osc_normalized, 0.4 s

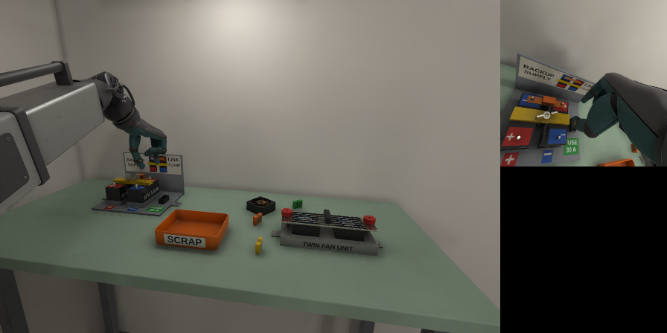R 774 235 964, 7 3 -100, 96 -28 6, 16, tips 16 24 122, 15 73 123, 6 36 87, -9 31 79, -18 33 70. Base. Camera 172 -242 1157, 92 27 -27, 29 -96 2

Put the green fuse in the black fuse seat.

[0.121, -0.548, 0.011, 0.083, -0.330, -0.163, 0.53, 0.000, 0.000, 0.000, 0.000, 0.000, 0.000, 0.000, 0.000, 0.000, 0.000, 0.000, 0.000, 0.000, 0.000, 0.000, 0.000, 0.000, 0.000]
